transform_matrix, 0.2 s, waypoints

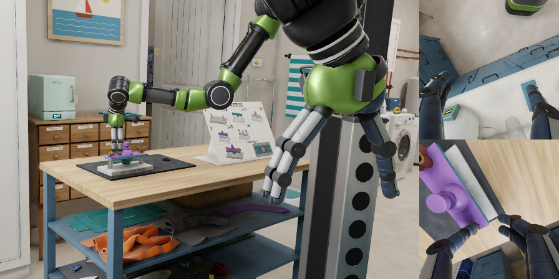R 619 -322 107, 0 -1 -100, -10 100 -1, 34, tips 0 -28 146, 12 24 146, -12 23 147. L 403 800 296, 0 0 -100, -100 0 0, 126, tips 0 75 145, 12 -74 147, -12 -74 147. Base. Camera 657 1206 420, -25 -95 -17, -97 24 6
right matrix: -0.995 -0.099 0.000 0.619 -0.099 0.995 -0.009 -0.322 0.001 -0.008 -1.000 0.107; gripper: 0.034; thumb: 0.000 -0.028 0.146; index: 0.012 0.024 0.146; middle: -0.012 0.023 0.147
left matrix: 0.000 -1.000 -0.003 0.403 -1.000 0.000 -0.003 0.800 0.003 0.003 -1.000 0.296; gripper: 0.126; thumb: 0.000 0.075 0.145; index: 0.012 -0.074 0.147; middle: -0.012 -0.074 0.147
base: 0.000 0.000 0.000

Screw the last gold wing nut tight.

right matrix: -0.994 -0.107 0.003 0.634 -0.107 0.994 -0.002 -0.312 -0.003 -0.002 -1.000 0.107; gripper: 0.030; thumb: 0.000 -0.023 0.145; middle: -0.012 0.023 0.146
left matrix: 0.000 -1.000 -0.003 0.403 -1.000 0.000 -0.003 0.800 0.003 0.003 -1.000 0.295
